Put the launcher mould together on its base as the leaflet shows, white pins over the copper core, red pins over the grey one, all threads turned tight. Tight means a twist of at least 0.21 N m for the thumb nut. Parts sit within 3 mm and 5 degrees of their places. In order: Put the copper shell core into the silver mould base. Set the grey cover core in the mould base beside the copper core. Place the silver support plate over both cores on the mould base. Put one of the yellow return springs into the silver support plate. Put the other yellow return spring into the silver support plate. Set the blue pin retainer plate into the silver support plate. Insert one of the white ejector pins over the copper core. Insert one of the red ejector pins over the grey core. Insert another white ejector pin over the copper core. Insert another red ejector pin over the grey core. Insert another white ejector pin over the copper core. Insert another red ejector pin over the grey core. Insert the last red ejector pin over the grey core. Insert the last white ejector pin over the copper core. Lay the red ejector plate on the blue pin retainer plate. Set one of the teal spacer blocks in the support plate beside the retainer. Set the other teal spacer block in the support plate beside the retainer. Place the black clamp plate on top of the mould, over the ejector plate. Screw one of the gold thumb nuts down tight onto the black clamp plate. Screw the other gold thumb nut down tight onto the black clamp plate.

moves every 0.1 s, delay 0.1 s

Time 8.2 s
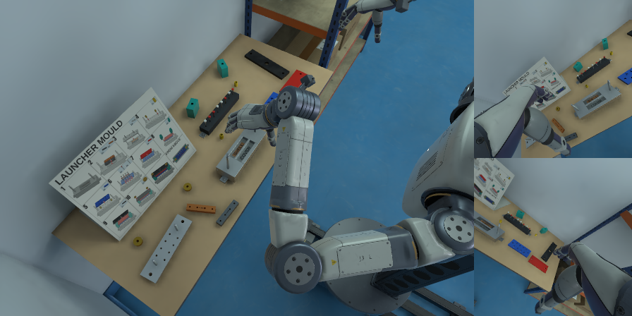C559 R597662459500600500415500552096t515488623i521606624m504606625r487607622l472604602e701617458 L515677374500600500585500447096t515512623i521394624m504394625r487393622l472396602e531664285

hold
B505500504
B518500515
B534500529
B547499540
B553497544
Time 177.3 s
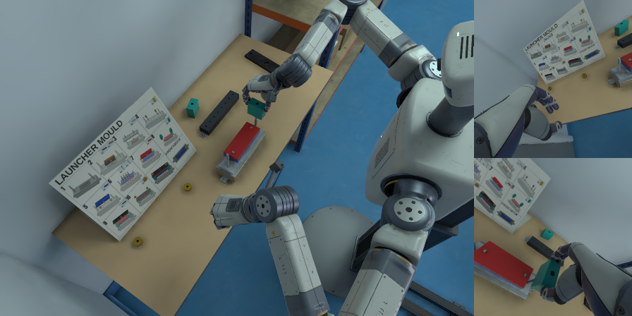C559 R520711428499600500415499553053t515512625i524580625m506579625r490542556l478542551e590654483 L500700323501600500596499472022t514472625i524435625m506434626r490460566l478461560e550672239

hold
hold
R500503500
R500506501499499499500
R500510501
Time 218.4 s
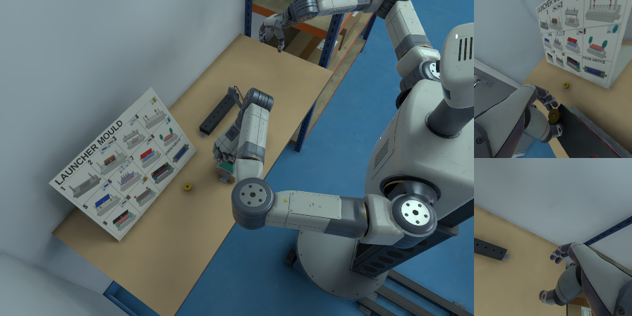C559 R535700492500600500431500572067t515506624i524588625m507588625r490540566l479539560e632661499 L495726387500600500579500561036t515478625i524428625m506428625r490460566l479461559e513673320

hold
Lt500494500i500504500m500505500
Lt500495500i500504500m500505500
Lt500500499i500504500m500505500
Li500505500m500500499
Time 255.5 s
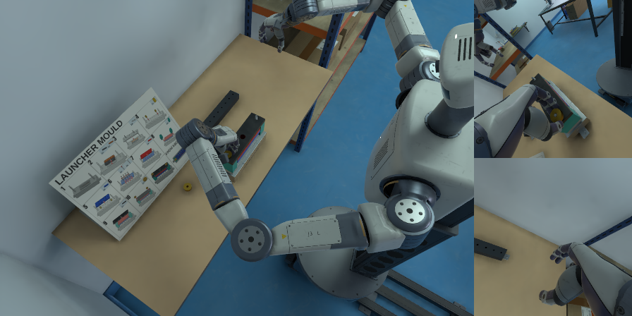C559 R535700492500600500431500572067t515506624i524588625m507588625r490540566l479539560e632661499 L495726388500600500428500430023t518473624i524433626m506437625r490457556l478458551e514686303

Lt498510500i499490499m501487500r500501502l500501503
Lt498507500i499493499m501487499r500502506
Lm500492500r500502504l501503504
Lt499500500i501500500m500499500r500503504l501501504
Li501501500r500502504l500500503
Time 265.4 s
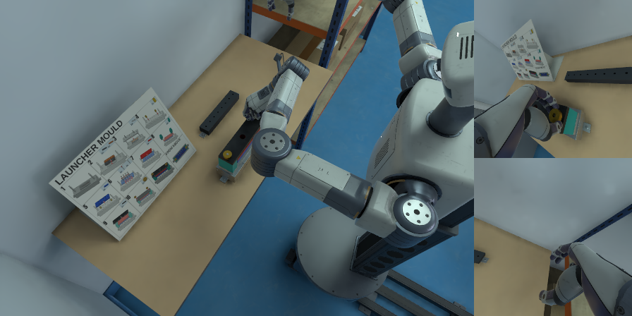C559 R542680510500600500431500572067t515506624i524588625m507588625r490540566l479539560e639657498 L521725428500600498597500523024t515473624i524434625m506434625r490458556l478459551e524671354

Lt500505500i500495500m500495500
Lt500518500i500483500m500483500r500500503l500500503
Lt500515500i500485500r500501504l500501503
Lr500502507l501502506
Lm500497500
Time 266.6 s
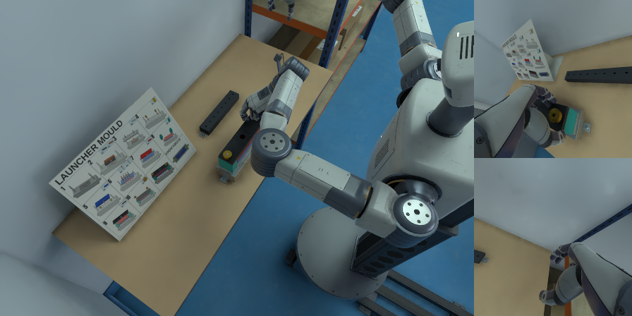C559 R542680510500600500431500572067t515506624i524588625m507588625r490540566l479539560e639657498 L520725428500600498597500523058t515490624i524416625m506416625r490460566l478461559e524671354

L496500499501500500500
L496499499
L495499498
L495499498
L495500499
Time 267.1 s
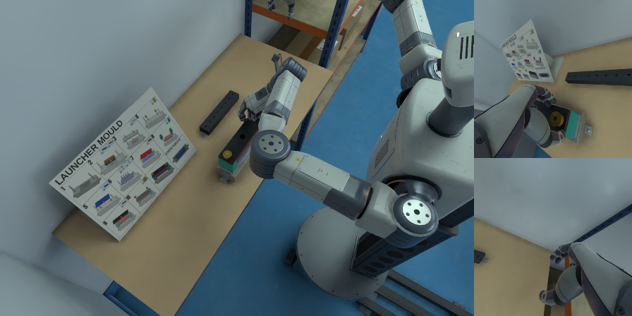C559 R542680510500600500431500572067t515506624i524588625m507588625r490540566l479539560e639657498 L518725427500600499597500523058t515490624i524416625m506416625r490460566l478460559e523671352

L495500499501500500500
L495500497
L493500490
L490500484
L485500485
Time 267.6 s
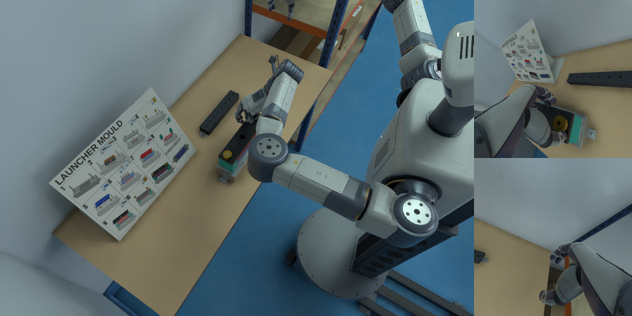C559 R542680510500600500431500572067t515506624i524588625m507588625r490540566l479539560e639657498 L515725424500600500597500522062t516494624i524416625m506416625r490460566l478460559e521671348

L480501491e494495489
L479501502t500493501
L482500511500499500500t502491501
L492500520t506491501
L502501523t509495501
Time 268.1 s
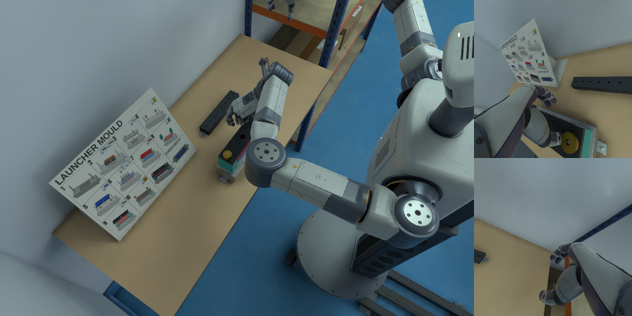C559 R542680510500600500431500572067t515506624i524588625m507588625r490540566l479539560e639656498 L507725423500600500597500523056t509488624i524416625m506416625r490460566l478460559e520669346

L514501519t509500500
L520501510t507506500
L522501498t503509500
L519501488t499511501
L510501481t495511500
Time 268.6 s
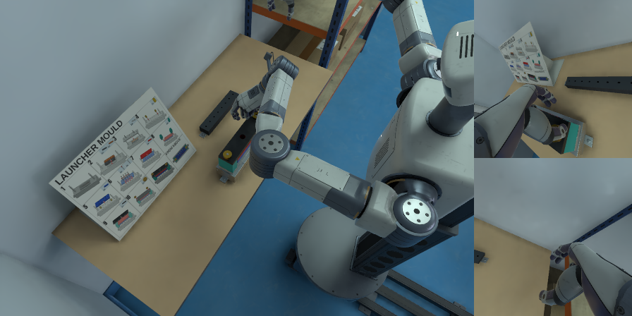C559 R542680510500600500431500572067t515506624i524588625m507588625r490540566l479539560e639657498 L514725428500600500597500523052t524484624i524416625m506416625r490460566l478460559e524670353

L499501478t492508500
L488501482t491503500
L480501490t491497500e494496488
L479501502t493492500
L482500512t497490500
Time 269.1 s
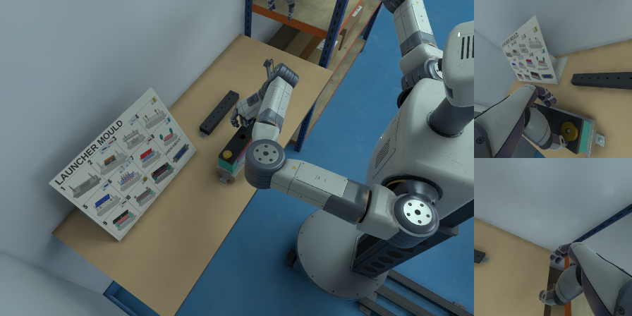C559 R542680510500600500431500572067t515506624i524588625m507588625r490540566l479539560e639656498 L510725421501600500597500523067t509498623i524416625m506416625r490460566l478460559e520670346

L492500520t503489501
L501500522t508491501
L513501519t513496502
L521502512t514504502
L523502501t511510501
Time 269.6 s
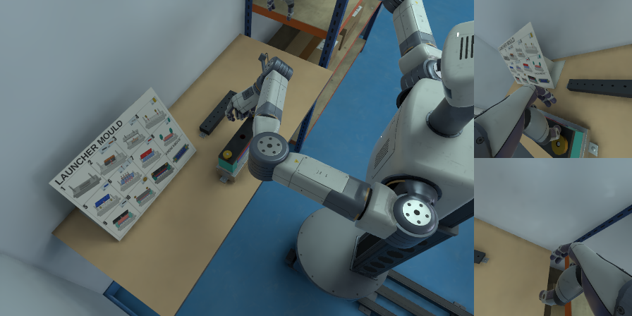C559 R541680510500600500431500572067t515506624i524588625m507588625r490540566l479539560e639656498 L509725428500600500597500523045t512476623i524416625m506416625r490460566l478460559e523670351

L521502490t506517501
L512502481t498519501e493500488
L501502478t495517501e491497484
L489501482t493509500
L481501490t492501500
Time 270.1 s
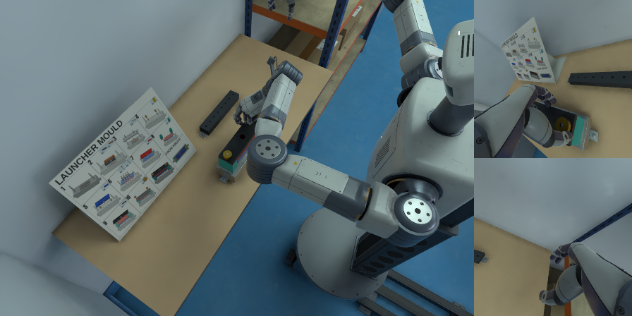C559 R542680510500600500431500572067t515506624i524588625m507588625r490540566l479539560e639657498 L514725422500600500597500523070t524502624i524416625m506416625r490460566l478460559e521670347

L479501501t491494500
L479501509t492489500
L486500510t500486500
L493500507t508488501
Lt511491501
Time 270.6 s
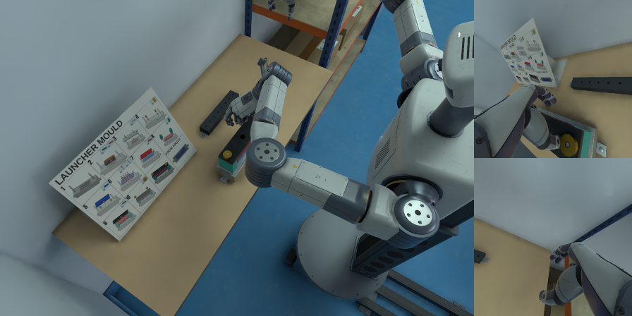C559 R542680510500600500431500572067t515506624i524588625m507588625r490540566l479539560e639656498 L507725423501600500597499523058t507490623i524416625m506416625r490460566l478460559e521670347

Lt511495501
Lt509498501
L501501503t507502501
L503501510t504504500
L507501517t502504500
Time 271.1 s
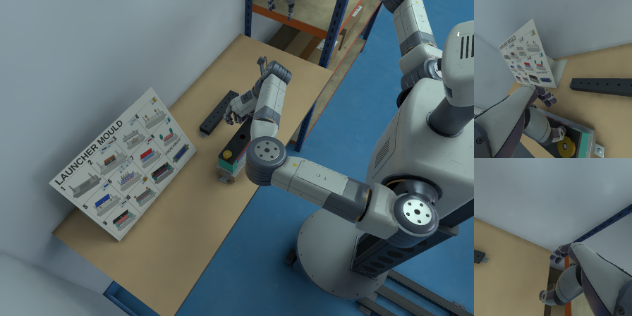C559 R542680510500600500431500572067t515506624i524588625m507588625r490540566l479539560e639656498 L507725425500600500597500523052t518484624i524416625m506416625r490460566l478460559e521670349

L514501516t500506500
L520501509t499508500
L520501498t497508500
L516500488t496507500
L506500481t496504500e492496487
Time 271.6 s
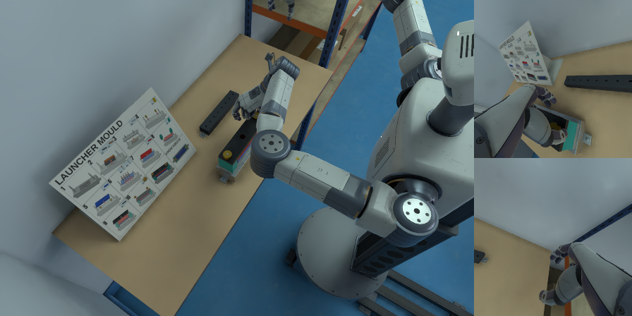C559 R542680510500600500431500572067t515506624i524588625m507588625r490540566l479539560e639656498 L515726428500600500597500523061t519492624i524416625m506416625r490460566l478460559e523671352

L497500479t495501500e490495482
L487500484t496499500e492498485
L481500492t497495500
L480500503t499494500
L482500512t502491501
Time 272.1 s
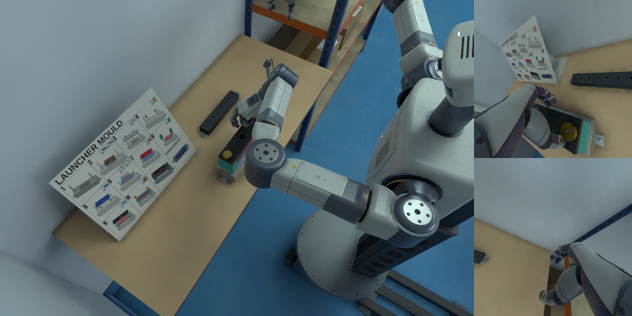C559 R542680510500600500431500572067t515506624i524588625m507588625r490540566l479539560e639656498 L510726422501600500597500523065t508497623i524416625m506416625r490460566l478460559e520671346

L491500520t506491501
L501500523t511492502
L513501520t513499501
L520501513t511505501
L517501506t507510500
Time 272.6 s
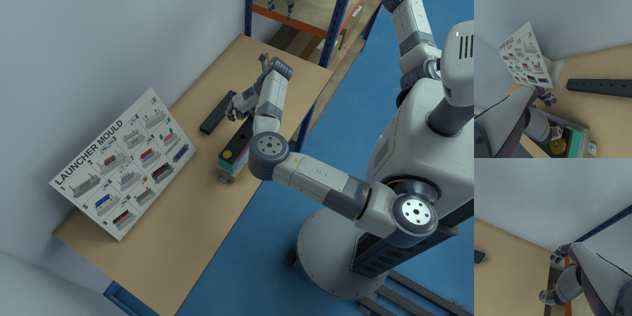C559 R542680510500600500431500572067t515506624i524588625m507588625r490540566l479539560e639656498 L510726430501600500597499523049t519480624i524416625m506416625r490460566l478460559e524671353

Lt501511500
Lt498508500
Lt496502500
Lt495500500
hold
